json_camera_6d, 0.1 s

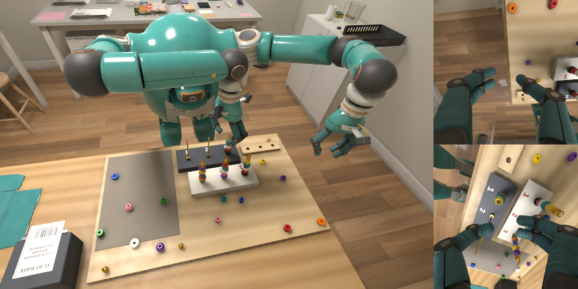R 27 -23 665, -4 68 73, 66 57 -48, 34, tips 0 -27 131, 12 24 131, -12 24 131. L 316 19 615, -4 67 74, -100 3 -8, 34, tips 0 26 145, 12 -25 147, -12 -25 146. Base. Camera 622, 5 -67 -74
{"right": {"position": [0.027, -0.023, 0.665], "rotation": [0.746, -0.467, 0.475, 0.664, 0.569, -0.485], "gripper": 0.034, "thumb": [0.000, -0.027, 0.131], "index": [0.012, 0.024, 0.131], "middle": [-0.012, 0.024, 0.131]}, "left": {"position": [0.316, 0.019, 0.615], "rotation": [0.076, 0.740, -0.669, -0.996, 0.032, -0.078], "gripper": 0.034, "thumb": [0.000, 0.026, 0.145], "index": [0.012, -0.025, 0.147], "middle": [-0.012, -0.025, 0.146]}, "base": [0.000, 0.000, 0.000]}

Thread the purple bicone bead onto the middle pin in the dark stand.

{"right": {"position": [0.000, 0.001, 0.625], "rotation": [0.897, -0.296, 0.328, 0.440, 0.676, -0.592], "gripper": 0.036, "thumb": [0.000, -0.028, 0.131], "index": [0.012, 0.026, 0.131], "middle": [-0.012, 0.026, 0.131]}, "left": {"position": [0.316, 0.019, 0.615], "rotation": [0.076, 0.740, -0.668, -0.996, 0.032, -0.077], "gripper": 0.035, "thumb": [0.000, 0.027, 0.145], "index": [0.012, -0.025, 0.147], "middle": [-0.012, -0.024, 0.146]}, "base": [0.000, 0.000, 0.000]}
